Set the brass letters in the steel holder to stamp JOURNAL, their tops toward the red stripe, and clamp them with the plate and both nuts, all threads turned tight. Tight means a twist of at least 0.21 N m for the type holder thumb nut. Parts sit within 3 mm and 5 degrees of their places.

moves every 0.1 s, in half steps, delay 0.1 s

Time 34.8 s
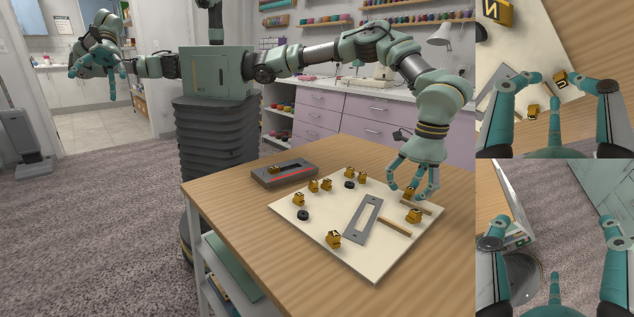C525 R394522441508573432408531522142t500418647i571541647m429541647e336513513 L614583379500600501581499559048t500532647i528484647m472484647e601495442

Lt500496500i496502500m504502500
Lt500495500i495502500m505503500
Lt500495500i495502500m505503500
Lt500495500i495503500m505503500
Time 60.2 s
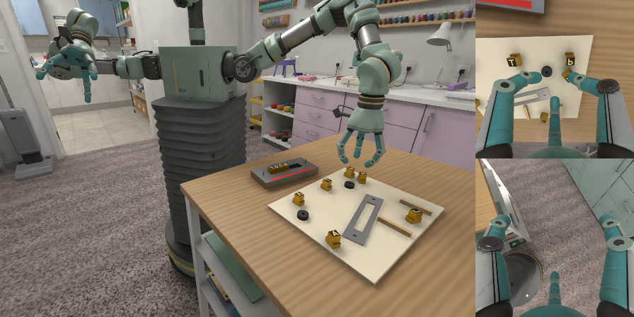C525 R375522435508573432408531522142t500418647i571541647m429541647e318513507 L589571400499600500537500593049t500532647i528484646m472484647e583469457

L524532499500478498500
L508520500
hold
hold
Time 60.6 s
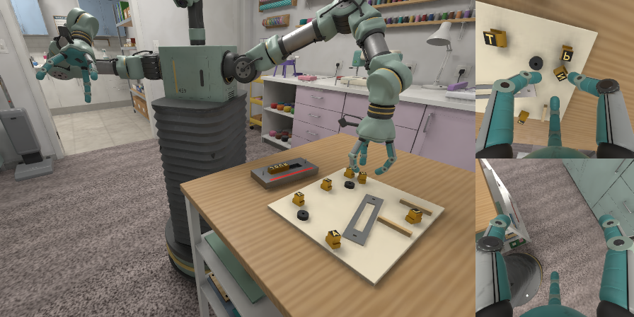C525 R375522435508573432408531522142t500418647i571541647m429541647e318513507 L594577399500600500522500598049t500532647i528484646m472484647e585474454

L497496503500500500500
hold
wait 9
L503510503
L505524505498502500500
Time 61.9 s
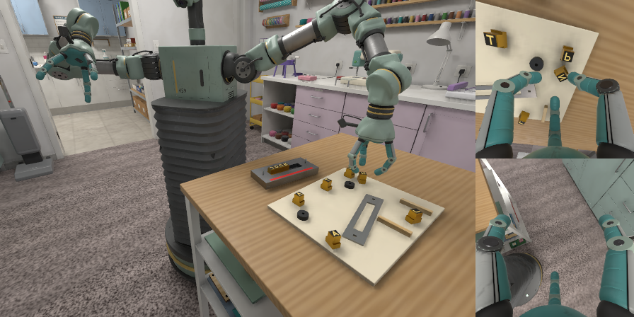C525 R375522435508573432408531522142t500418647i571541647m429541647e318513507 L593577399500600500522500598049t500532647i528484646m472484647e585474454

L503534505
L501530504
L500518502
L500506502
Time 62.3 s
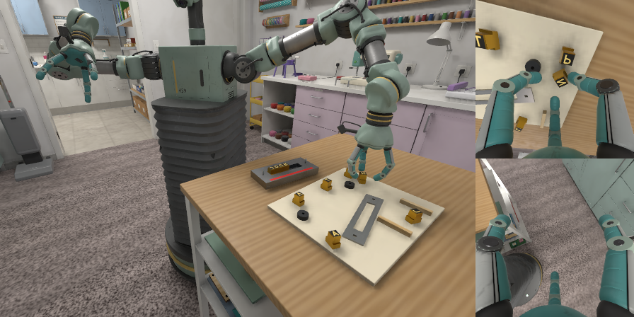C525 R375522435508573432408531522142t500418647i571541647m429541647e318513507 L594583399500600500523500597049t500532647i528484646m472484647e586478453

hold
Lt500496500i497502500m504502500
Lt500495500i496502500
Lt500495500i496502500m505502500
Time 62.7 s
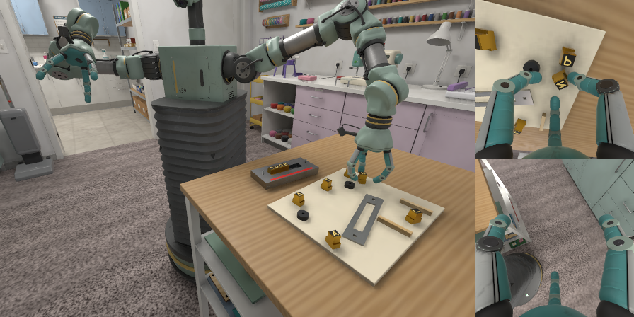C525 R375522435508573432408531522142t500418647i571541647m429541647e318513507 L594584399500600500523500597047t500532647i528484646m473484647e587479453

Lt500495500i496502500m504503500
Lt500500499i496502500m504503500
Lt500501500i496502500m504503500
Li496502500m505502500
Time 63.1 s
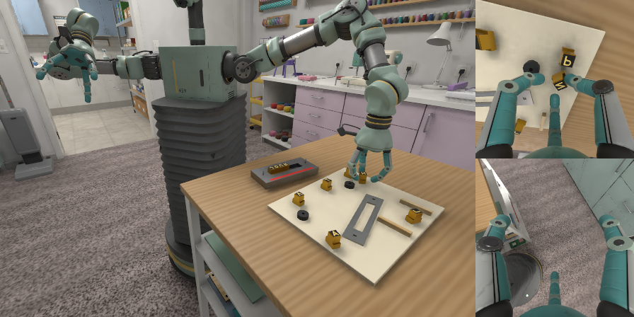C525 R375522435508573432408531522142t500418647i571541647m429541647e318513507 L594584399500600500523500597036t500526647i523487646m478487647e587479453

Li496502500m505502500
Li496502500m505502500
Li496502500m505503500
Li496502500m505503500
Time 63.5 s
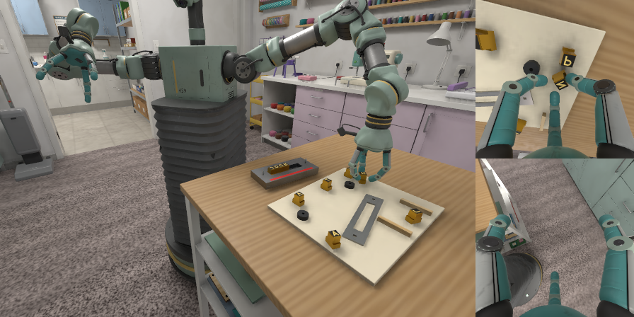C525 R375522435508573432408531522142t500418647i571541647m429541647e318513507 L594584399500600500523500597030t500529647i518489646m483490647e587479453

Li496503500m505503500
Li496503500m505503500
Li496503500m505503500
Li496502500m505503500
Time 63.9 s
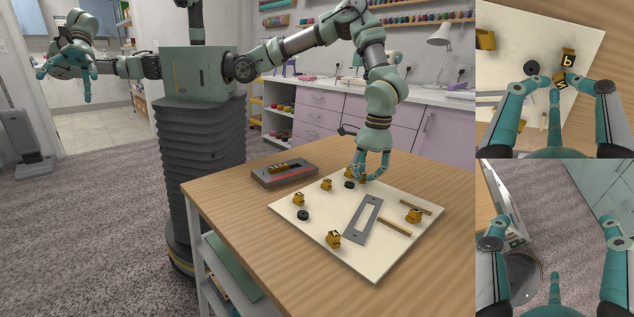C525 R375522435508573432408531522142t500418647i571541647m429541647e318513507 L594584399500600500523500597023t500529647i514492647m489493647e587479453

Li496502500m505503500
Li496502500m505503500
Li496503500
Li495503500
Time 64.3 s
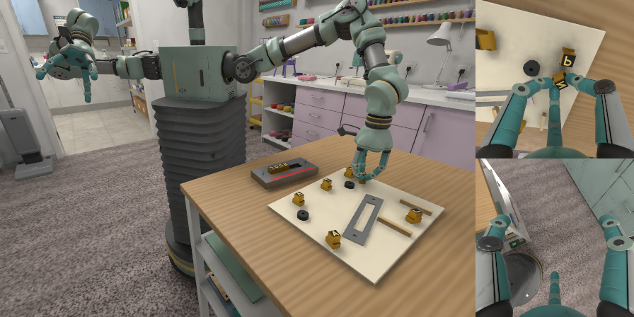C525 R375522435508573432408531522142t500418647i571541647m429541647e318513507 L594584399500600500523500597015t500529647i510494647m494496648e587479453

Li495503500m502502499
Lt500495498i494503496m508505495
Lt500486495i485508488m518511487
Lt500479491i476513480m527515478
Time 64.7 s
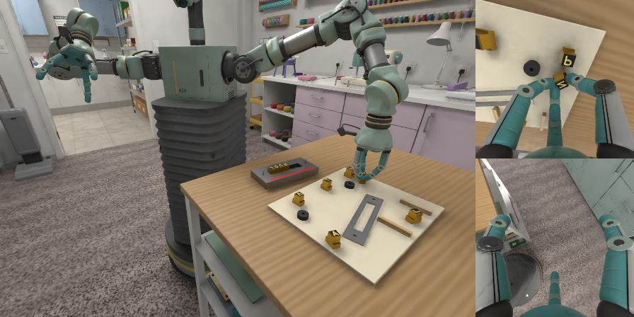C525 R375522435508573432408531522142t500418647i571541647m429541647e318513507 L594584399500600500523500597012t500528647i507496648m494497648e587479453

Lt500478490i475513479m528516476
Li476513480m527515477
hold
Li476513481
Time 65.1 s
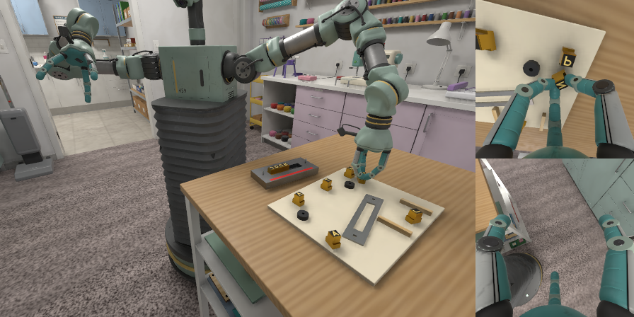C525 R375522435508573432408531522142t500418647i571541647m429541647e318513507 L594584399500600500523500597009t500526646i506498645m496498647e587479453

hold
hold
L498478502
L497458503500504500500
L487430507500518500500
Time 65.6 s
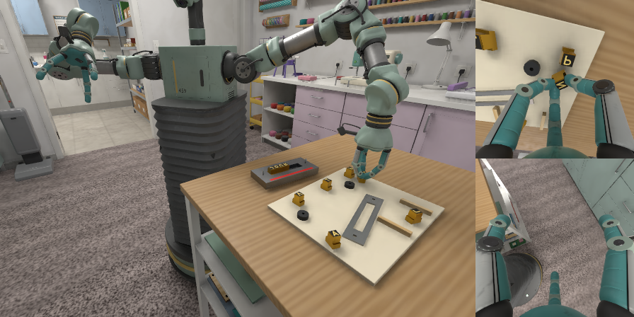C525 R375522435508573432408531522142t500418647i571541647m429541647e318513507 L594582399500600500523500597009t500526646i506498645m496498647e586478453

L472418514502536500500
L450436525500564502500
L432466534501590504500e496474530
L421490540501604504500e504488526
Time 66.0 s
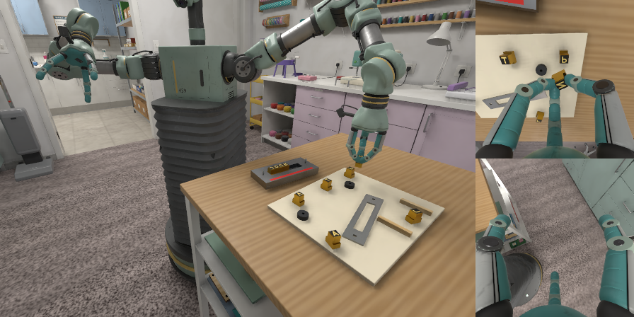C525 R375522435508573432408531522142t500418647i571541647m429541647e318513507 L588570402499600500550500587009t500526646i506498645m496498647e583469457

L418496539501610504500
L418496539501610504500
L418496539499610506500
L419496541499608506500
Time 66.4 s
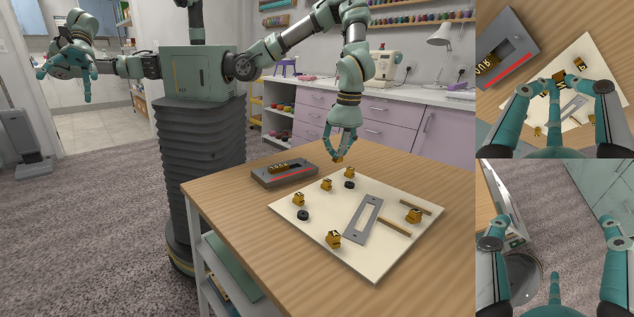C525 R375522435508573432408531522142t500418647i571541647m429541647e318512507 L573570409498600502594502533009t500526646i506498645m496498647e584467462

L418496539497608507500
L418496539497610507500
L418498539497610507500
L420500538497606507500
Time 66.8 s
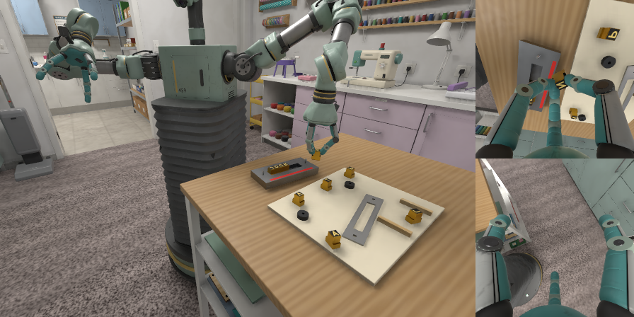C525 R375522435508573432408531522142t500418647i571541647m429541647e318512507 L557570416495600503593505463009t500526646i506498645m496498647e583466463

L426502537497600507500
L441510529497580507500
L458518522497556505500
L478520513499530504500
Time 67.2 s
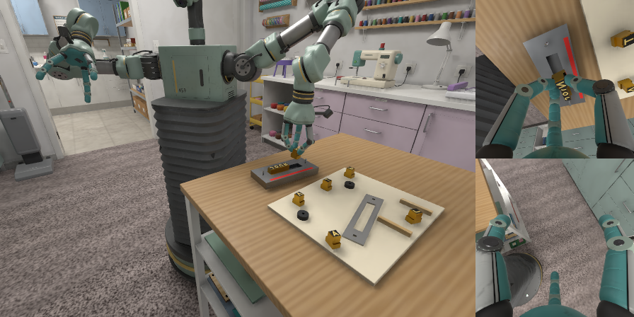C525 R375522435508573432408531522142t500418647i571541647m429541647e318512507 L544571422494600505556507417009t500526646i506498645m496498647e583466460

L492516508
hold
hold
hold
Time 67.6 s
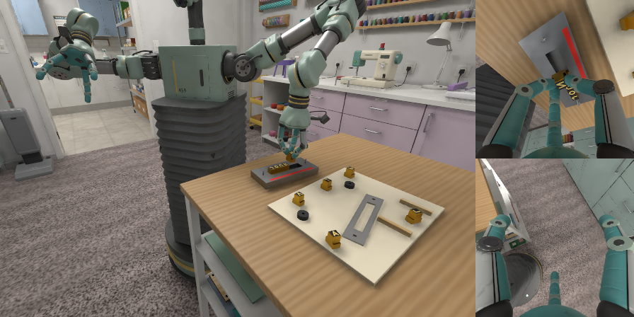C525 R375522435508573432408531522142t500418647i571541647m429541647e318512507 L542574423493600505548508413009t500526646i506498645m496498647e584469458

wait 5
L500498502
hold
hold
L502504500
L502510498
L502516498
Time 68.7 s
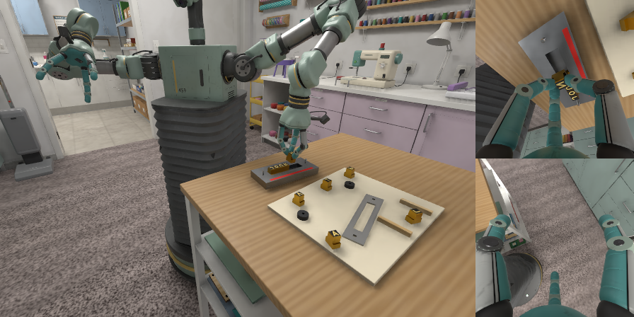C525 R375522435508573432408531522142t500418647i571541647m429541647e318512507 L542575422493600505549508413009t500526646i506498645m496498647e584469457

L500516500
L500516502
L501512504
L501508504
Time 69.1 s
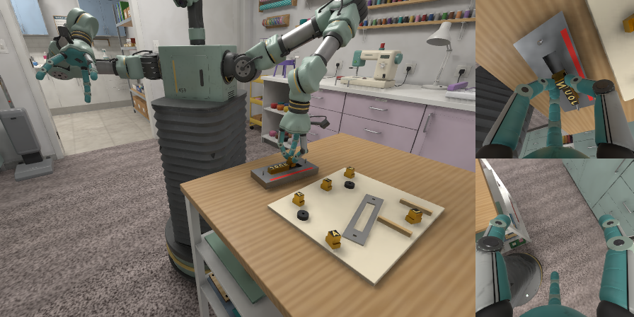C525 R375522435508573432408531522142t500418647i571541647m429541647e318512507 L543578422493600505549508413009t500526646i506498645m496498647e585472455

L500504502
L500502500
L502500498
L500502500495500497500
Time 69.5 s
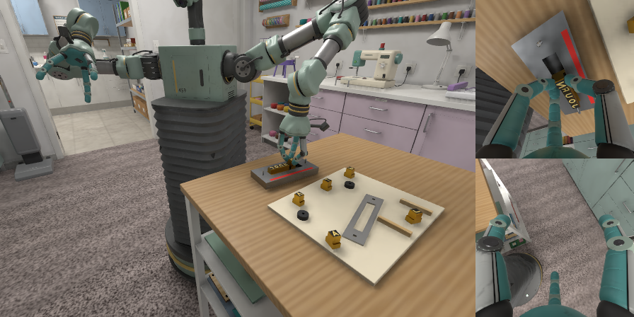C525 R375522435508573432408531522142t500418647i571541647m429541647e318512507 L543580422493600505548508413009t500526646i506498645m496498647e585474454

L501506504491500496500t500480491
L499512506489502494500
L499514506489500494500
L497510503491500496500
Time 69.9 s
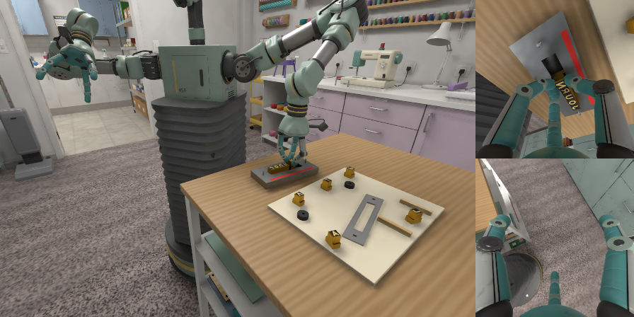C525 R375522435508573432408531522142t500418647i571541647m429541647e318512507 L543581422495600501548503413009t500525645i506497645m496497647e585474454

L494506501
L494504499
L496502499
hold
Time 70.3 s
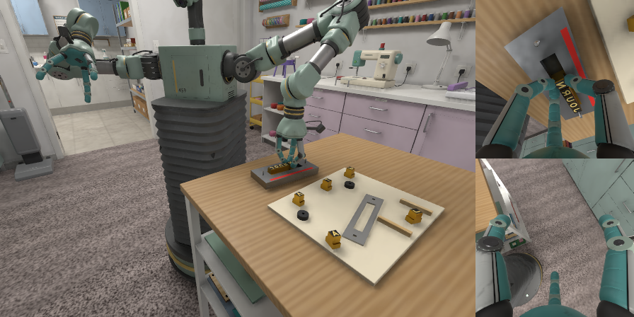C525 R375522435508573432408531522142t500418647i571541647m429541647e318512507 L542583422497600497548499413009t500526646i506497645m496497647e585476453

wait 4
L500498500t500490496i487507491m514509490
Lt500501500i499500500m501500500
L502496500t500502500i501499500m499499500
L502494500t500502500i502499500m498499500
L502478500t500503500i502499499m497499499
